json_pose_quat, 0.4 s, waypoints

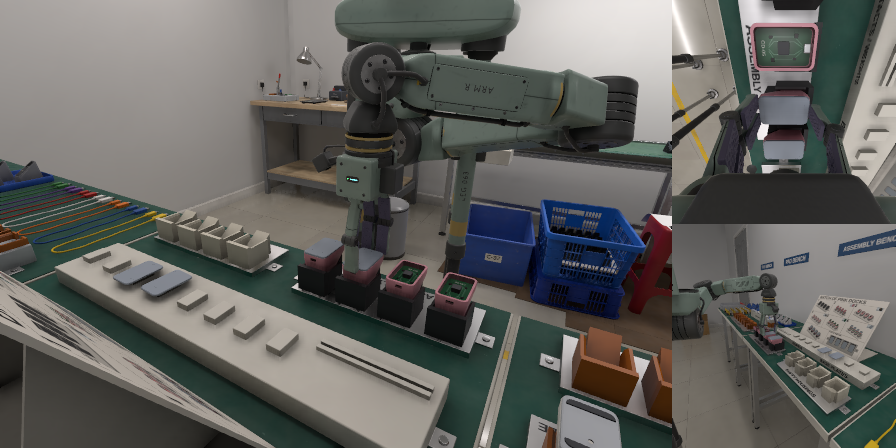R 589 1 56, 0 0 -100, 98 -22 0, 63. Base. Camera 1068 118 309, -87 -29 -39, -32 95 1
{"arm": {"position": [0.589, 0.001, 0.056], "rotation": [0.002, 0.782, 0.624, 0.000], "gripper": 0.063}, "base": [0.000, 0.000, 0.000]}

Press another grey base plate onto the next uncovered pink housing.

{"arm": {"rotation": [0.002, 0.782, 0.624, 0.001], "gripper": 0.078}}
